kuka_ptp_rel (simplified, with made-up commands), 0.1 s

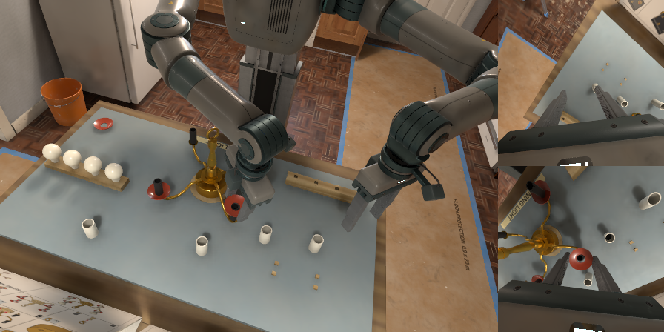R joints 85 -10 -90 49 -92 99 105, 653 108 115, -13 -15 -98, 69 69 -20, 55. L joints 88 55 -86 95 -91 92 -95, 625 384 170, 0 -1 -100, 71 -70 0, 72. Torso joints 790. Base. Camera 1111 212 757, -67 -13 -73, -30 95 10

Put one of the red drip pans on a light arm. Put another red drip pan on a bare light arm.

R: PTP_REL {A1 -0.10, A2 0.84, A3 0.17, A4 1.61, A5 -0.04, A6 -0.39, A7 0.74}
R: GRIP(50.7)
